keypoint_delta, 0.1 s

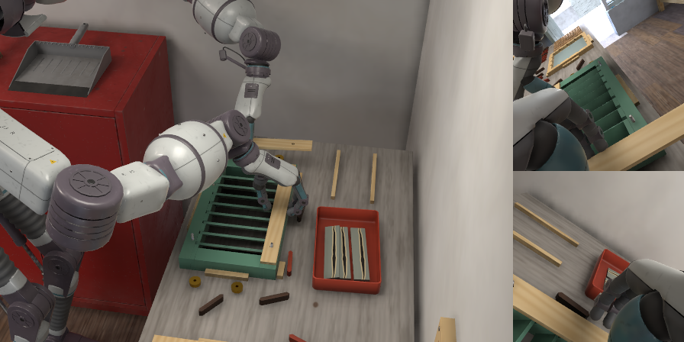R 48 1106 1242, 1 100 1, 99 -1 -17, 39, tips 22 30 153, 34 90 155, 9 90 154. L -31 1073 1466, 0 100 1, 12 -1 99, 31, tips 21 -33 153, 33 -84 154, 9 -84 155. Base. Camera 1167, 0 63 78, 100 1 0

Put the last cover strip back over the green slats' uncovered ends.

R494473486494500500506500498t500496500i500502500m500502500 L486501477490501483508500512t500487497i499506498m499507498
